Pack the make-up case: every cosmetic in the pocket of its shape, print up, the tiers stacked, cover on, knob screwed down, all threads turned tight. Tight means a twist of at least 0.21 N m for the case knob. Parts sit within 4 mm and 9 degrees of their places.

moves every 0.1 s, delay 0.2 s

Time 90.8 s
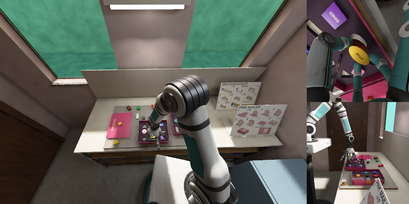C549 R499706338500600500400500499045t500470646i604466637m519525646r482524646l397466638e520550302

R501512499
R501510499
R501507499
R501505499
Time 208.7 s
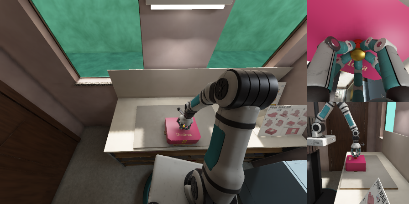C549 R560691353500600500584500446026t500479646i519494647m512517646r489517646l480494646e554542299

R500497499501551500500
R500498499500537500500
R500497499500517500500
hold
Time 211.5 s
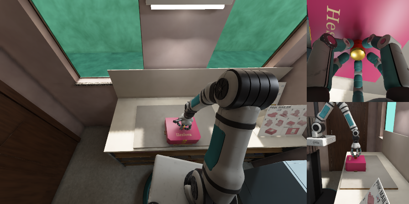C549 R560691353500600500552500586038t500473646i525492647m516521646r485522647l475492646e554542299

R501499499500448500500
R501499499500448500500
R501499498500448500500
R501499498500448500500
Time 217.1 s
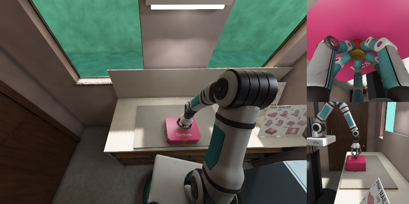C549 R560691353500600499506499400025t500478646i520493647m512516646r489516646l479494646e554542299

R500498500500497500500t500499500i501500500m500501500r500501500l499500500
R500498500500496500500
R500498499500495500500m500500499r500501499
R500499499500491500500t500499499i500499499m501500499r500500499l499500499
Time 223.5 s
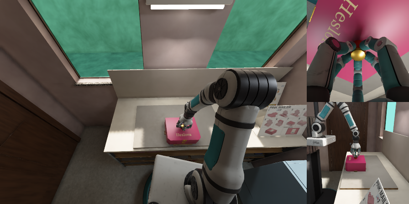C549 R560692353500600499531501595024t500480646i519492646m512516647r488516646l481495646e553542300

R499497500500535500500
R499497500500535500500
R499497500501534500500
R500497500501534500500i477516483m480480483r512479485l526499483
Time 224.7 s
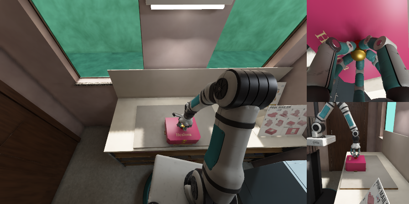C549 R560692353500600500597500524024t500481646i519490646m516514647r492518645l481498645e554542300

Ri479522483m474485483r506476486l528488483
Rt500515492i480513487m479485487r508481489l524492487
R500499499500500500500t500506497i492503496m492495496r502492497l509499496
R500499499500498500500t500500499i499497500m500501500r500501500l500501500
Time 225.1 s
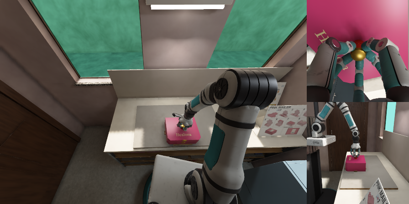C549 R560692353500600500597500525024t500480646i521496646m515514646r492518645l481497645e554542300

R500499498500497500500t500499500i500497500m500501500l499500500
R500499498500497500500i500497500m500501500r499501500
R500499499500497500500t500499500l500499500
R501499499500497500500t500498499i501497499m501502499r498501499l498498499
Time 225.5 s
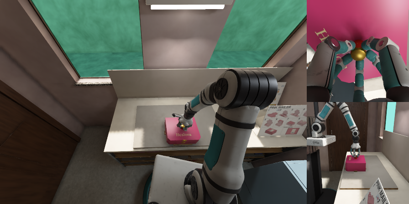C549 R560692353500600500596500529028t500478647i522494647m517515647r491520646l479498646e554542300

R501500499500498500500t500493499i505497499m503506499r495504499l494496499
R501499499500498500500t500491500i511496499m504511499r491508500l490493500
R500495499t500489500i513496500m504512500r490509501l488493501
R500491499t500489501i512497501m505511501r490510502l488494502
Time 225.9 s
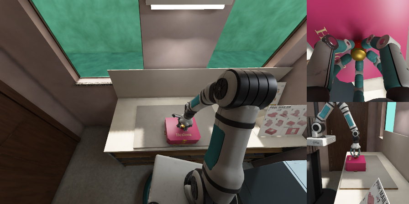C549 R560692353500600500594500533035t500474646i525491646m518518646r488522645l476496645e554542300

R501482498t500488500i511497501m505510501r492509501l489495501
R501473496m504507500l492496500
R500465494i504499500
R500460491l497499500
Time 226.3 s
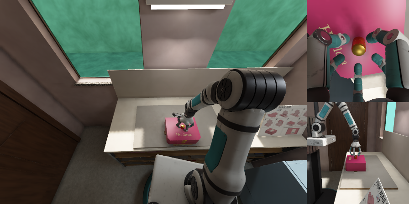C549 R560686352500600500594500534063t500460647i538487647m523531647r477532647l463489647e553540296

R499461487
R499464484
R499471483
R499478484
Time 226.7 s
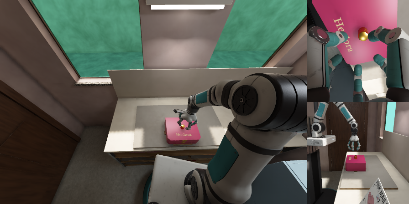C549 R559668347500600500594500534069t500457646i541486646m525534646r475535647l459487646e551531277

R499488489
R500496496
hold
hold
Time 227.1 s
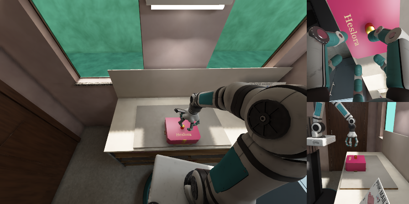C549 R558662343500600500594500534069t500457646i541486646m525534646r475535647l459487646e550529269

hold
hold
hold
hold
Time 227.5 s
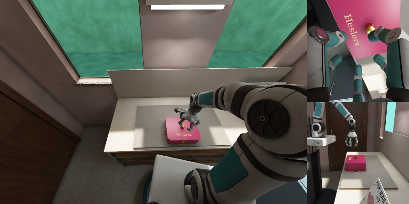C549 R558662343500600500594500534069t500457646i541486646m525534646r475535647l459487646e550529269

hold
hold
hold
hold
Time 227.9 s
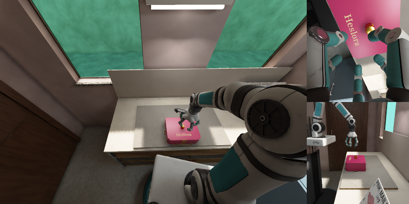C549 R558662343500600500594500534069t500457646i541486646m525534646r475535647l459487646e550529269

hold
hold
hold
hold
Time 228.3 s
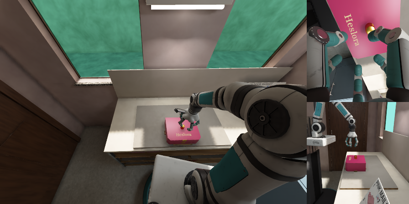C549 R558662343500600500594500534069t500457646i541486646m525534646r475535647l459487646e550529269

done
